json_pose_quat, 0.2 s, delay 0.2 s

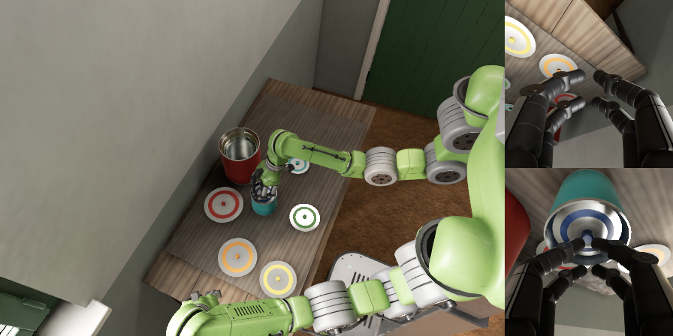R 566 5 126, 24 28 -93, -75 66 0, 6, tips 19 -11 146, 18 11 146, -18 10 146, -18 -10 146. L 521 421 244, 25 -28 -93, 75 67 0, 8, tips 18 12 146, 18 -12 147, -18 -11 146, -18 11 146. Base. Camera 281 491 1167, 29 -46 -84, -90 -44 -6
{"right": {"position": [0.566, 0.005, 0.126], "rotation": [0.170, -0.403, 0.896, 0.078], "gripper": 0.006, "thumb": [0.019, -0.011, 0.146], "index": [0.018, 0.011, 0.146], "middle": [-0.018, 0.010, 0.146], "ring": [-0.018, -0.010, 0.146]}, "left": {"position": [0.521, 0.421, 0.244], "rotation": [0.173, 0.401, 0.896, -0.079], "gripper": 0.008, "thumb": [0.018, 0.012, 0.146], "index": [0.018, -0.012, 0.147], "middle": [-0.018, -0.011, 0.146], "ring": [-0.018, 0.011, 0.146]}, "base": [0.000, 0.000, 0.000]}

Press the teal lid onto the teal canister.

{"right": {"position": [0.565, 0.005, 0.143], "rotation": [0.171, -0.403, 0.896, 0.078], "gripper": 0.008, "thumb": [0.019, -0.012, 0.146], "index": [0.018, 0.012, 0.146], "middle": [-0.018, 0.012, 0.146], "ring": [-0.018, -0.012, 0.146]}, "left": {"thumb": [0.018, 0.012, 0.147], "middle": [-0.018, -0.012, 0.146], "ring": [-0.018, 0.012, 0.146]}}
